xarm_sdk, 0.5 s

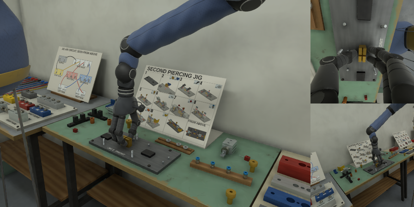R 533 -255 45, -2 0 -100, -93 36 2, 28, tips 0 -26 176, 15 24 179, -15 25 178. Base. Camera -317 -604 521, 91 25 -34, 27 -96 2
arm.set_servo_cartesian([532.8, -254.9, 45.1, 178.8, -0.5, -110.9])
arm.set_gripper_position(156)
arm.move_thumb(0.0, -25.8, 176.4)
arm.move_index(15.2, 24.5, 178.5)
arm.move_middle(-15.2, 24.6, 178.5)
base.move(0.0, 0.0, 0.0)

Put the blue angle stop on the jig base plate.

arm.set_servo_cartesian([555.5, -241.7, 86.0, 179.1, -0.4, -110.6])
arm.set_gripper_position(155)
arm.move_thumb(0.0, -25.1, 176.3)
arm.move_index(15.2, 24.6, 178.5)
arm.move_middle(-15.2, 24.8, 178.4)
